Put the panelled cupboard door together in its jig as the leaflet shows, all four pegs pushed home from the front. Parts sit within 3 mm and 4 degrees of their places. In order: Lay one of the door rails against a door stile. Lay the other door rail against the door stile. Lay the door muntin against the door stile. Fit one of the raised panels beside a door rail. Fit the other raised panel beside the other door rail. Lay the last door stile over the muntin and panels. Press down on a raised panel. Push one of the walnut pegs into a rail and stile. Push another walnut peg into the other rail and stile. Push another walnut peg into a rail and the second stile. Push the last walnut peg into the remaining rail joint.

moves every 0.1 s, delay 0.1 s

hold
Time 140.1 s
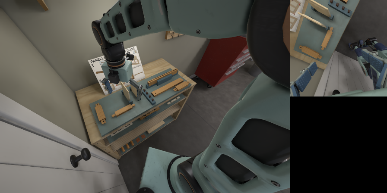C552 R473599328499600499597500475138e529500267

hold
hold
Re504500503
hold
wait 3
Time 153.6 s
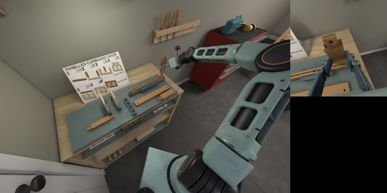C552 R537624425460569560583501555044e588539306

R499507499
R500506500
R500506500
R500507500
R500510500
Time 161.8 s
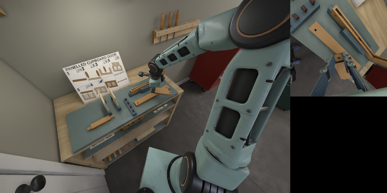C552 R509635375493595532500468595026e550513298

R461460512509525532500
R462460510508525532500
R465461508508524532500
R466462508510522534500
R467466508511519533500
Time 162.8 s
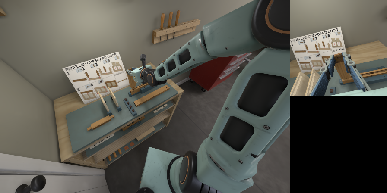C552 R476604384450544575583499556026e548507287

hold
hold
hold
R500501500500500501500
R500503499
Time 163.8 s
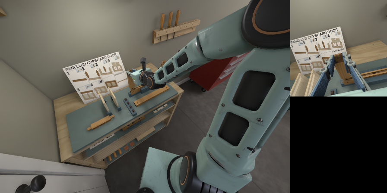C552 R476607384450542576583501555026e549509291

R500508500
R499510499
R500511499
R500511500
R500510500
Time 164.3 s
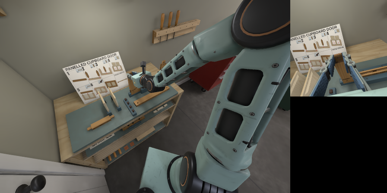C552 R476612384450542576584501555026e549511295

R500507500
R500504500
hold
hold
R500501500500500500520
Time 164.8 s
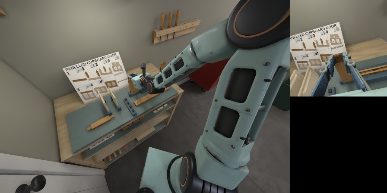C552 R476615384450542576584501555026e549513299

hold
hold
hold
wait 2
R502498497
R505495491
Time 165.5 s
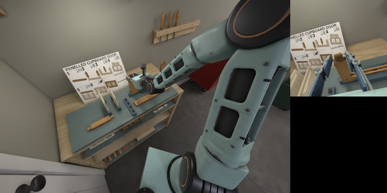C552 R476615384450542576584501555047e550514299

R507494485499499499500
R506495481498498497500
R501502478496495492511
R491512475492490486500
R484519472488486481500
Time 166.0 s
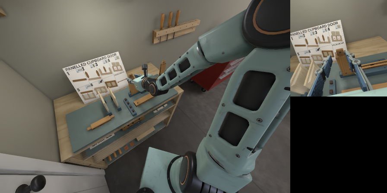C552 R478614376450547572581498558048e549508290

R481522467485482476500
R479522461484479474500
R477521457483477474500
R475521453483476473500
R473522449484474471500
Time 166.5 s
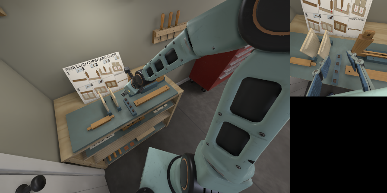C552 R467625356458582538552487585058e540505284

R471523448487473468500
R470523452491473467500
R465523455495473465500
R460523462498474465500
R457523472501475466500
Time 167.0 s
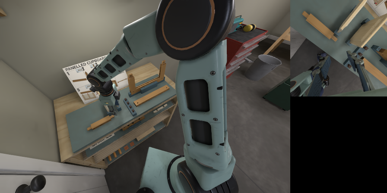C552 R451637330504600509497492600058e513515295

R457524483504476467500
R461523495506478470500
R467521505508481474500
R477518509507485481500
R486514508506490488500
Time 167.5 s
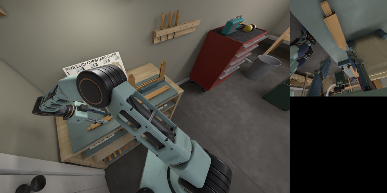C552 R430648323552581527454500589058e471550293

R494508507504495494500
hold
hold
hold
R500501500
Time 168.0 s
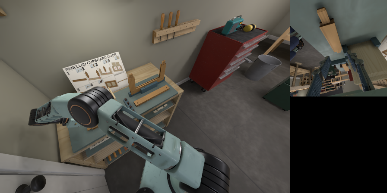C552 R426652325559572536446501584058e463561289

hold
hold
hold
R499501500
hold
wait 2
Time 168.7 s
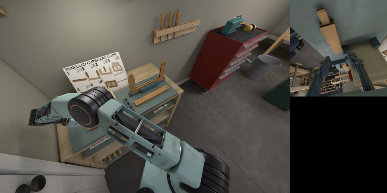C552 R426652325558573536446501584058e463561289

R501507499500499500500
R502515499501499500500
R501522499
R500523500
R500519500
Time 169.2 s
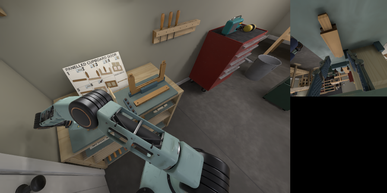C552 R426659325558572538445501584058e462564289

R500512500
hold
R500502500500499500460
R500500500500499500460
R500500500500500500460
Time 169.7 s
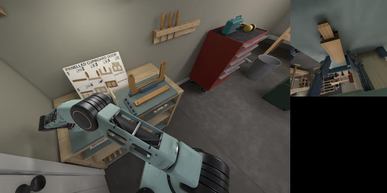C552 R427664325558572538445501583052e461568289

R499500500500500500460
R500500500500500500464
hold
R500499500
R500494500
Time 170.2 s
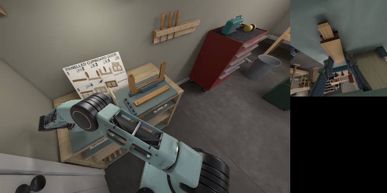C552 R427664325558572538445501583035e461568289

R500488500
R500481500
R500476500
R503472499499502501500
R508472498498504503500
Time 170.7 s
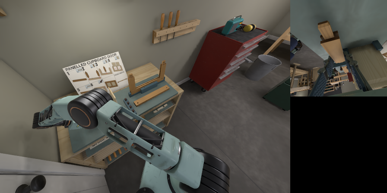C552 R427655325558572538445501583035e462562288

R519474498496509508500
R531476498495514513500
R543475505495517518500
R549474513496518522500
R551476523499518524500
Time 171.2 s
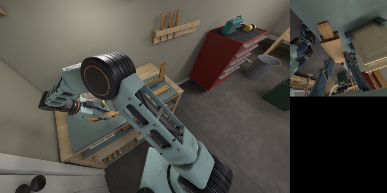C552 R442641326545586522464495593035e480538295

R551479532501519524500e576451500
R548483540502520524500
R546485545503521523500
R542488545505522522500
R542489548506523522500
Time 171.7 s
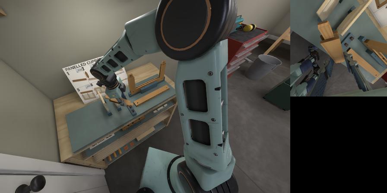C552 R467631346509598515505484599035e518513294

R542490550508522522500
R540492551509521521500
R538494552511521521500
R537496553512521521500
R536500555512521521500
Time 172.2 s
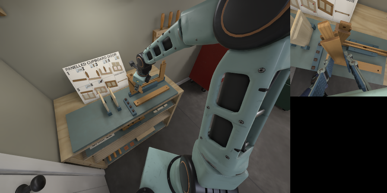C552 R489627374479592534552481583035e538508291

R532503555511520521500
R528507552509519522500
R524509545507516520500
R517509533505511516500
R508508518502505510500
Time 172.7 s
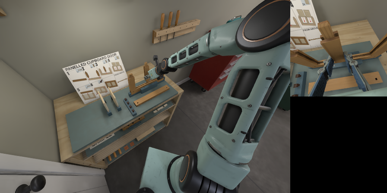C552 R505629401463573557582496558035e559518302

R502505507501502505500
R499502502
hold
hold
hold
